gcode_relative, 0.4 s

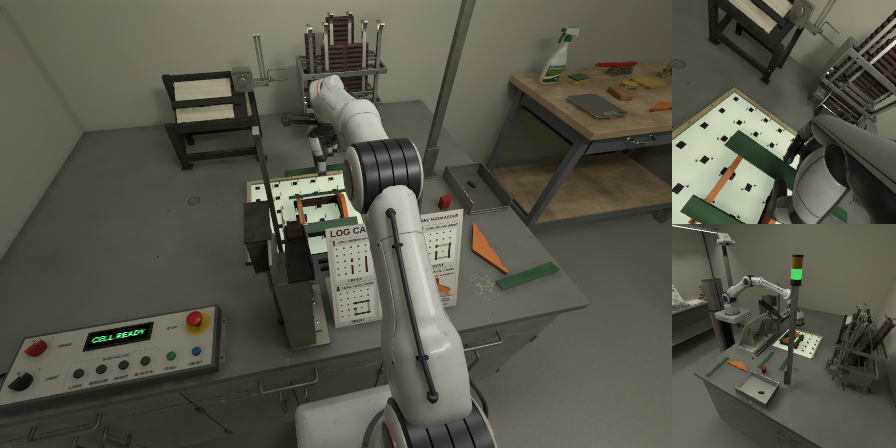R 839 21 1007, -23 0 -97, 97 -1 -23, 15, tips 25 41 155, 25 91 156, 9 63 95, -14 59 84, -30 58 76. Base. Head -12 47. Camera 21 140 1642, 67 -14 -73, -21 -98 0

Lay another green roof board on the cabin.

G91 G1 X18.5 Y-2.7 Z-84.2 A0.2 B2.1 C-0.4 S0.2
